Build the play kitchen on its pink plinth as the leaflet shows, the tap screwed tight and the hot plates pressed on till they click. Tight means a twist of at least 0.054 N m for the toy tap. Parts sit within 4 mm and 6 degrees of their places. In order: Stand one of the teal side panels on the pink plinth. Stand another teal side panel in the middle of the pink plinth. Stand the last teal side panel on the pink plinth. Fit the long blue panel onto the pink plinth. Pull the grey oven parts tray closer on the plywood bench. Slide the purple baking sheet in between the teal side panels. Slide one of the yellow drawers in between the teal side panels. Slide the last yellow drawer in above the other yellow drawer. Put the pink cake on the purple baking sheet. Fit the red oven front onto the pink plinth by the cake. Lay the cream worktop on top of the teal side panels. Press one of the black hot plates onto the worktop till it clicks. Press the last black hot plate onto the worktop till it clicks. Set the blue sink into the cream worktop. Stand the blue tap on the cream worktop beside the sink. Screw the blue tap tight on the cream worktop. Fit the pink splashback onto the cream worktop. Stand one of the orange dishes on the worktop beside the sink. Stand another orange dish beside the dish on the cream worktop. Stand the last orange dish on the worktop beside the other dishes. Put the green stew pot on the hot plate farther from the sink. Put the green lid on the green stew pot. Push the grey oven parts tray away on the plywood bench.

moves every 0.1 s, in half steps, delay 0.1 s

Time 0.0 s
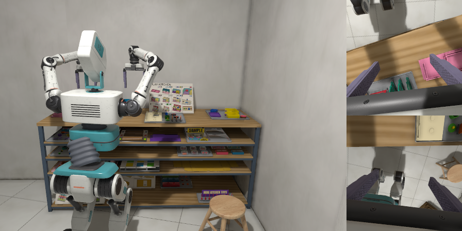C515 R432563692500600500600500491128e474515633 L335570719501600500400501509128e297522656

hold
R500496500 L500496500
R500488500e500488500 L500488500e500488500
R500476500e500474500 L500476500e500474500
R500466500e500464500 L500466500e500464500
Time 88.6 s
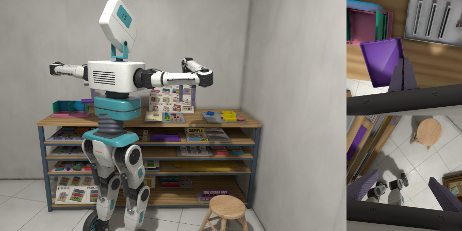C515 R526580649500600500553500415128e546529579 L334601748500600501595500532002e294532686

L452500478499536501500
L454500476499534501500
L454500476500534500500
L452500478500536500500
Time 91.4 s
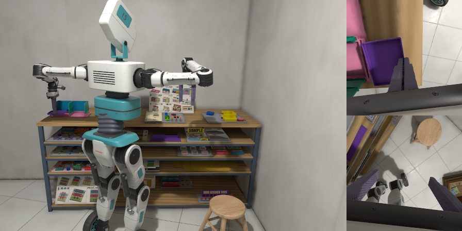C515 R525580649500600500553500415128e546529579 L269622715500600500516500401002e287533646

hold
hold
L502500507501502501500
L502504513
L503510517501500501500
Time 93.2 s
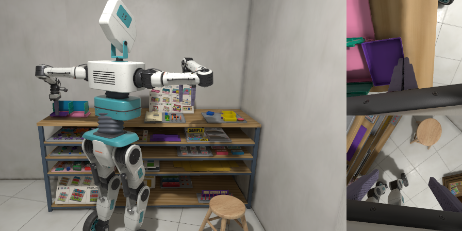C515 R525580649500600500553500415128e546529579 L269626723499600501515501401002e287534653

L504500520
L502500521
L499500518
L499500513
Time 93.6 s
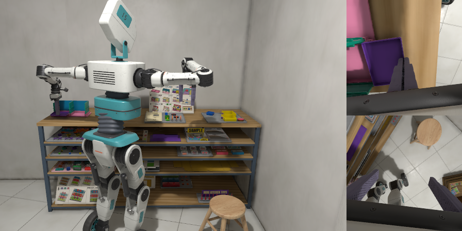C515 R525580649500600500553500415128e546529579 L269626726499600501515501401002e287534656

hold
hold
L501500501
L501500496503498500500
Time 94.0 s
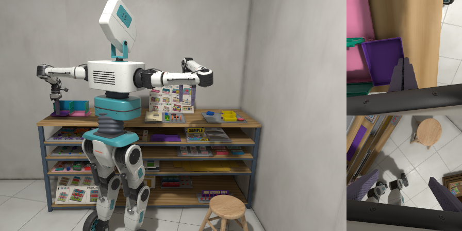C515 R525580649500600500553500415128e546529579 L269626726499600501515501401002e287534657

L501498493e501506484
L501498490
L501500493
hold
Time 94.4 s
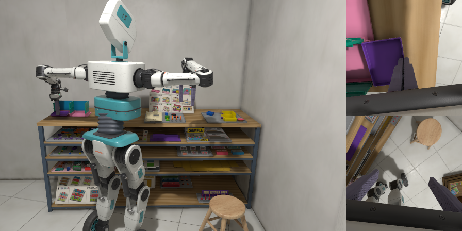C515 R525580649500600500553500415128e546530579 L269626725499600502516502401002e287535655

hold
hold
L499500504
L498500511499500499500
L499500513
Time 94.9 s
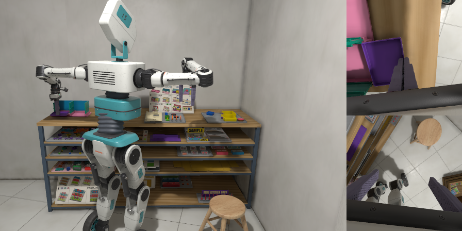C515 R525580649500600500553500415128e546530579 L269626725500600502516502401002e287535655

L501500514
L502498515
L504498520
L502500518
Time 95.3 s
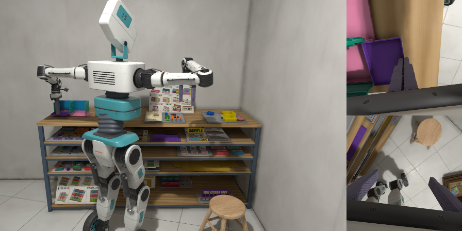C515 R525580649500600500553500415128e546530579 L269626728500600500515500401002e287535658

L501500517
hold
hold
hold
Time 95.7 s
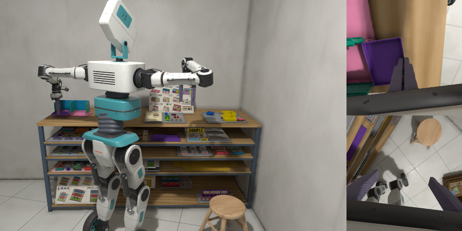C515 R525580649500600500553500415128e546530579 L269626730500600500515500401002e287535660

L500500497
L501500490
L501500484
L501500484
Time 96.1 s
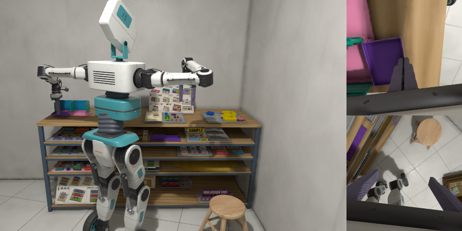C515 R525580649500600500553500415128e546530579 L269626728500600501516501401002e287535659

L500500489
hold
hold
hold
L502498507
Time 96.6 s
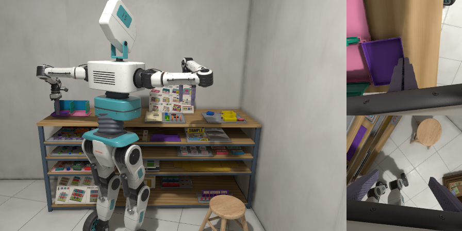C515 R525580649500600500553500415128e546530579 L269626726500600501516501401002e287535656

L502498513500498500500
L502500515
L501500514
L501500514
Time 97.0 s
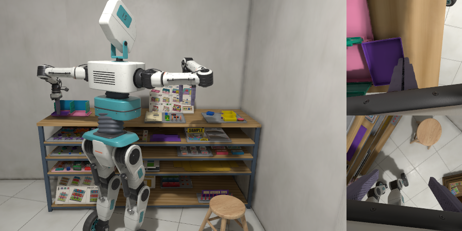C515 R525580649500600500553500415128e546530579 L270626729500600501517501401002e287535659

L502500513
L503500517
L502500518
L501500517
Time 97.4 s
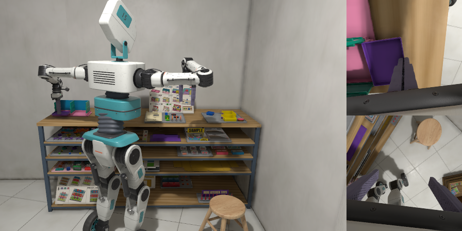C515 R525580649500600500553500415128e546530579 L270626731500600501516500401002e287535661

L499500516
hold
hold
hold
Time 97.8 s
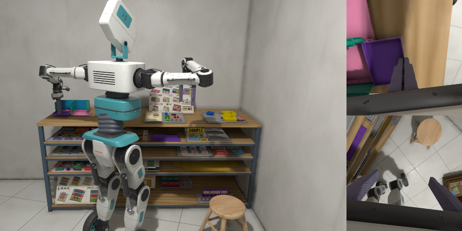C515 R526580649500600500553500415128e546530579 L270626733500600500516500401002e288535664

L501498501
L500498497
L501500493e499508483
L501500490e498506485
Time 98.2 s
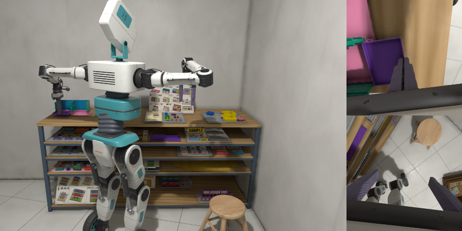C515 R526580649500600500553500415128e546530579 L270626732500600501516501401002e287535663

hold
L500500497
hold
hold
L501496499503498500500
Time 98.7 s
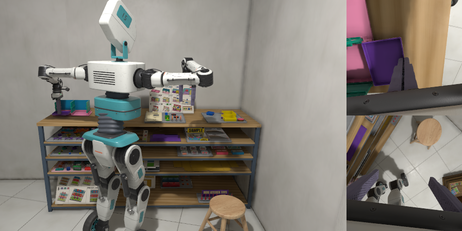C515 R525580649500600500553500415128e546530579 L270626731500600501517501401002e287536661

L503492500504496498500
L503490500
L503492503503498497500
L502496507
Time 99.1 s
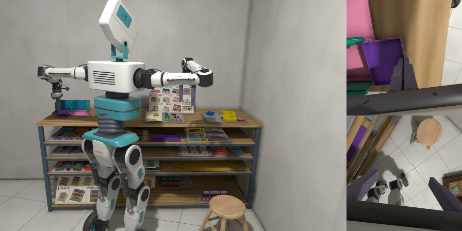C515 R525580649500600500553500415128e546530579 L270624731501600504518503402002e287536659

L500498511
L500500511
L502500510
L502500510
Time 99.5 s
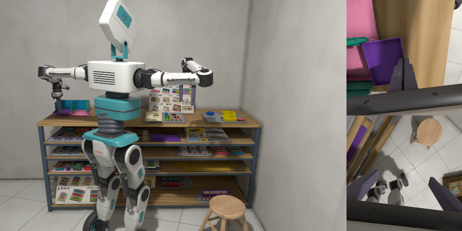C515 R525580649500600500553500415128e546530579 L271624733502600504519504402002e287536660

L502500510
L500500511
L499500510
hold
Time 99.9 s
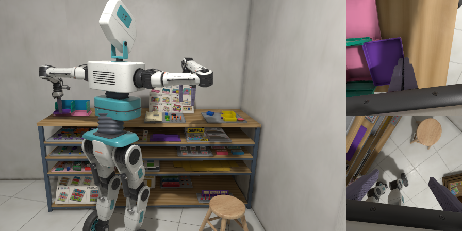C515 R525580649500600500553500415128e546530579 L271624736502600504519504402002e287536663

hold
hold
L497500509500502500500
L495500517500506500500
L494502524500508500500
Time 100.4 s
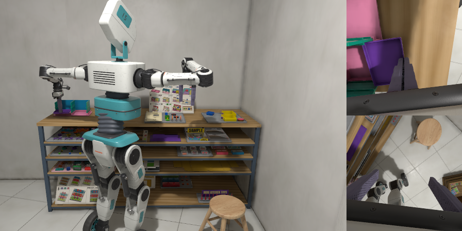C515 R525580649500600500553500415128e546530579 L270624737502600504518504402002e288536664

L490502529500508500500
L491502536501508501500
L493502543501506501500
L495502547
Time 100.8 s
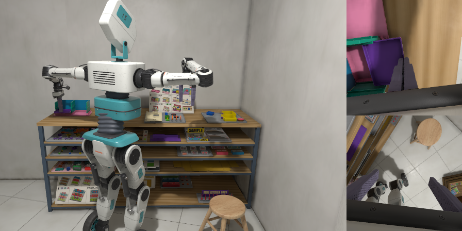C515 R525580649500600500553500415128e546530579 L268625743502600504512504401002e289536671

L495502550500502500500
L496502548
L497502544
L497506530
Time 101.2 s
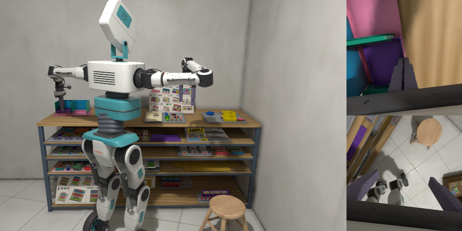C515 R525580649500600500553500415128e546530579 L267625754503600504511504401002e293537684

L498510517
hold
hold
hold
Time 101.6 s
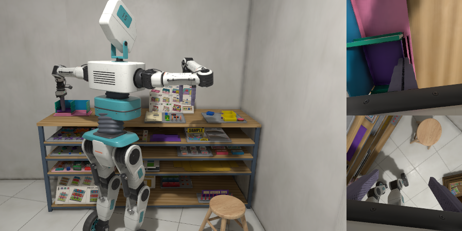C515 R526580649500600500553500415128e546530579 L266626758502600504511504401002e296537691

L500506500501500499520
hold
hold
hold
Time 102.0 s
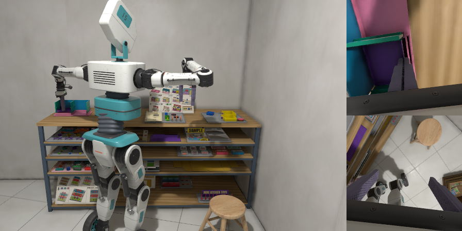C515 R526580649500600500553500415128e546530579 L266626758502600504511504401002e296537690

hold
hold
L501492499
L500480500
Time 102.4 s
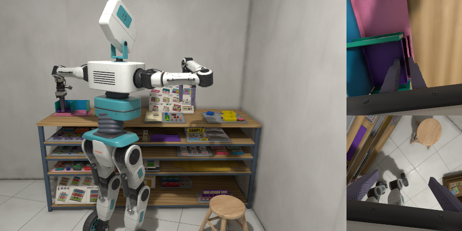C515 R525580649500600500553500415128e546530579 L266626758502600504511504401022e296537690

L504460498500502500500
L515438495500506500500
L529420492500512500500
L545414487499518501500e485504464
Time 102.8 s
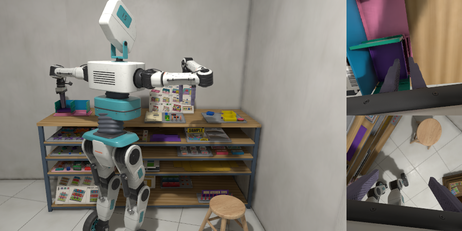C515 R525580649500600500553500415128e546530579 L269616757502600505507505400022e294536686

L560426482499524501500e485506467
L573448480499530501500e489508468
L581466477497536500500
L587476477499538499500
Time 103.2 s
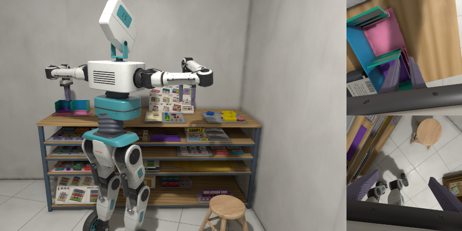C515 R525580649500600500553500415128e546529579 L283601754501600504487504401022e291538677

L588482476499536499500
L588484476497536500500
L587484477497536500500
L587484477499536499500
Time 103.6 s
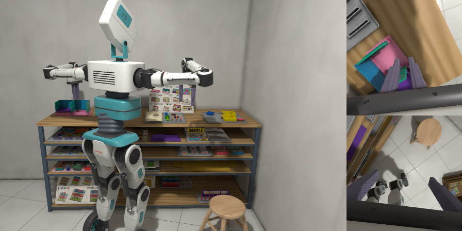C515 R525580649500600500553500415128e546529579 L302597749501600503460503408022e290537674

L585482476499536499500e503504508
L585482476497536500500e505506515
L587482477497538500500
L586482479499536499500
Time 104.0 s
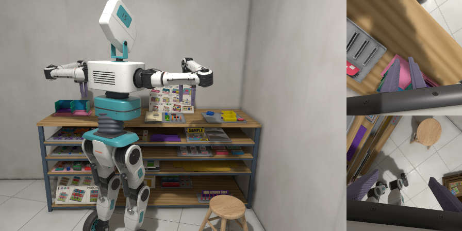C515 R525580649500600500553500415128e546530579 L321593745501600502437502423022e290538675

L584484477499536499500
L584484477500536500500
L584482477499536501500
L584482477499536501500
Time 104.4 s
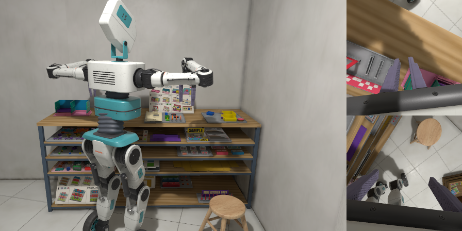C515 R525580649500600500553500415128e546529579 L340589740501600502418502443022e292536681

L584482477499536499500
L584482477499536499500
L586482479500536500500
L586482479500534500500
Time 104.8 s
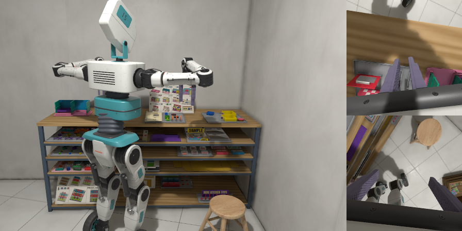C515 R525580649500600500553500415128e546529579 L359585736500600501405501468022e297534692

L581482477497534500500
L578484477497534500500e549480553
L566486482500528500500
L545490490500518500500
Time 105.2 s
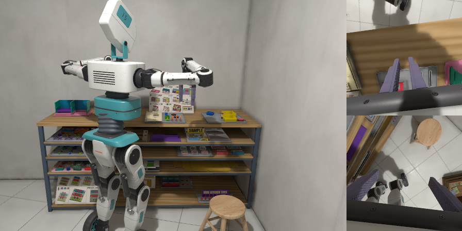C515 R525580649500600500553500415128e546529579 L377581731500600500400500494022e307531705

L525496493499510499500
hold
hold
hold
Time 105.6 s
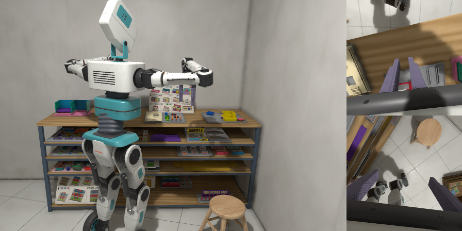C515 R525580649500600500553500415128e546529579 L381580730500600500400500501022e311529710

B500500497
L500500500 B500500488
B500500475
R501500499 B500500463
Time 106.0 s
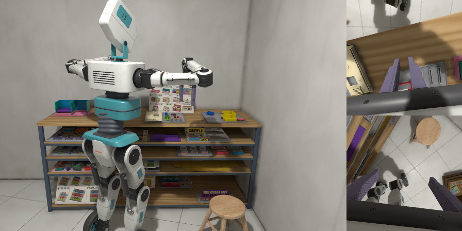C515 R526580646500600500551500414128e545529577 L384580731500600500400500503022e313529711

L503498500 B500500452
B500500443
R500500497 B500500435
B500500430
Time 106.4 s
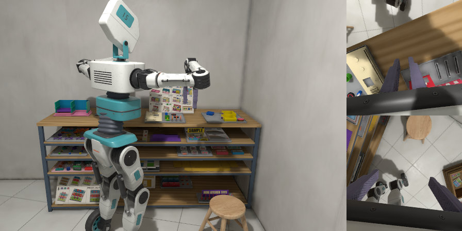C515 R530580628500600500537500407128e539529558 L403580734500600500402500518022e328529724

L501500499 B500500426
B500500426
L500500500500502500500 B500500427
B500500431
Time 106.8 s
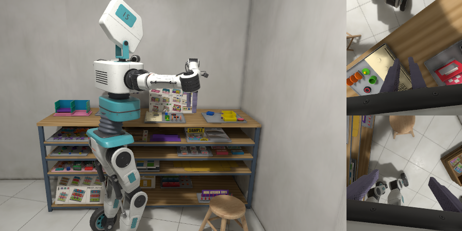C515 R530580600500600500515500401128e523530531 L431580732500600500409500540022e355529740

B500500437
B500500445
B500500455
R500500503 B500500466
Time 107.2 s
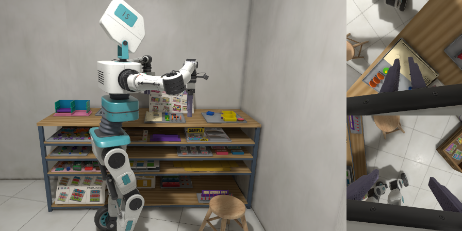C515 R526580578500600500496500400128e504530510 L453580727500600500418500557022e381529749

L499502501 B500500478
B501500491
R501500501 L499500501 B507500499
L499500501 B520500501
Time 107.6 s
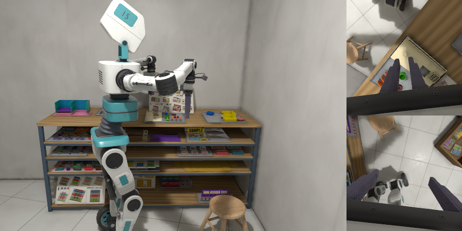C515 R524580572500600500491500400128e497530504 L459580724500600500421500562022e391529751

L501500501500498500500 B534500500
B546500500
L504502501 B554500500
B557500500
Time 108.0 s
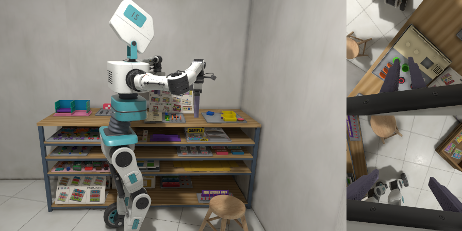C515 R539580579500600500491500400128e509529510 L474579731500600500421500561022e402529756

B556500500
B549500500
B538500500
B525500500
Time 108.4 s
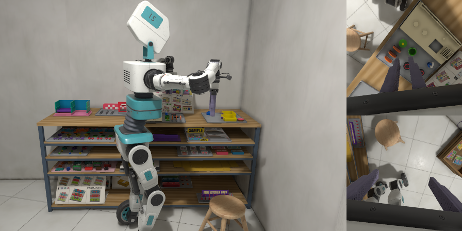C515 R561580589500600500491500400128e532529520 L496580741500600500421500561022e425529766

B511500500
B501500502
B498500508
B499500516
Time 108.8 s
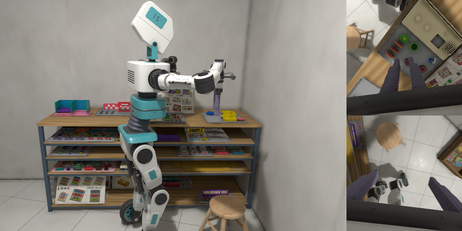C515 R565580591500600500491500400128e539529522 L499580742500600500420500560022e431529769

B500500522
B501500528
L497500500 B501500535
R499500501 B500500541
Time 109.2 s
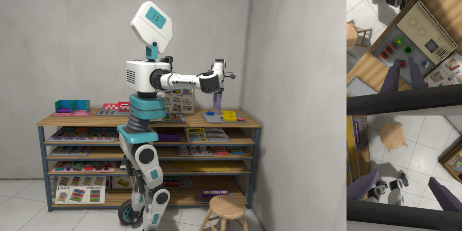C515 R568580600500600500499500400128e545529528 L490580746500600500416500554022e422529767

R500500503 B500500546
B500500552
B500500557
L499500501 B500500561
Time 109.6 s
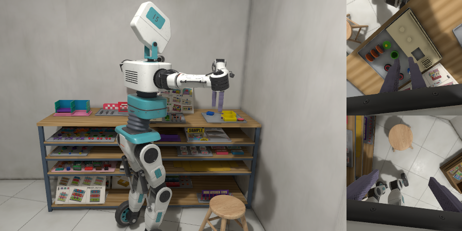C515 R571580618500600500514500401128e559529543 L472580750500600500409500541022e403529761

B500500565
B500500570
B500500573
B500500576
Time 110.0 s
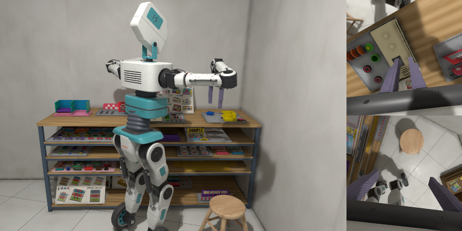C515 R571580643500600500534500406128e575529566 L447580752500600500402500521022e377529748

B500500578
R499500501 B500500580
B500500581
B500500582
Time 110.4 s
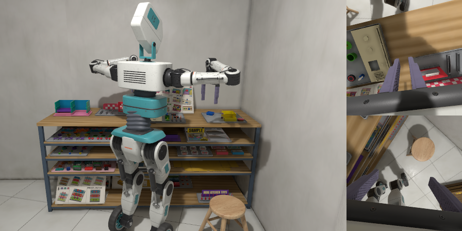C515 R565580671500600500556500417128e587529597 L418580747500600500400500497022e351529727

B500500583
B500500583
B500500582
B500500580
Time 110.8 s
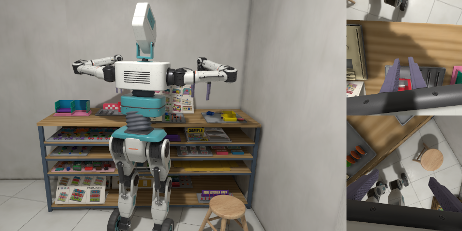C515 R551580699500600500575500434128e591529633 L390580734500600500404500472022e330529698

B500500578
B500500576
B500500574
B500500570
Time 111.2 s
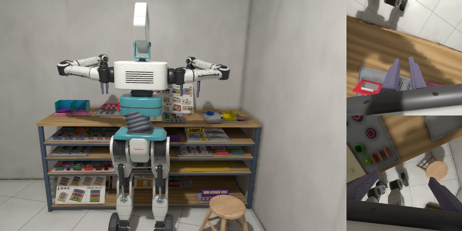C515 R532580720500600500589500454128e586529667 L367580717500600500414500449022e318529667

B500500566
B500500562
B500500558
B500500553
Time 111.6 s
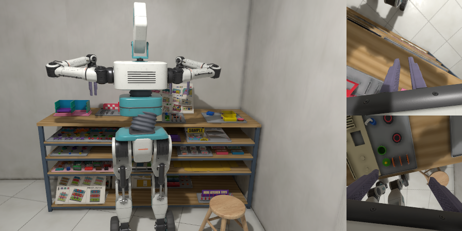C515 R512580735500600500596500473128e576529694 L351580698500600500426500433022e313529638

R503500500 B500500547
B500500541
L501500501 B500500535
B500500529
